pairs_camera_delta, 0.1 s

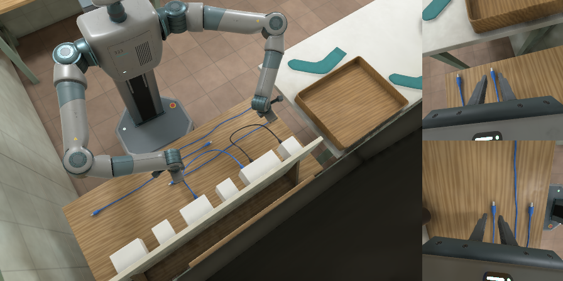R -171 181 1366, -6 41 91, -40 -84 35, 32. L 323 -130 1509, 39 15 91, 47 82 -33, 32. Base. Camera 1396, 3 -39 -92

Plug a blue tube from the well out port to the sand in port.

R: position x=-2 y=+3 z=+5 | L: position x=+2 y=+2 z=+6
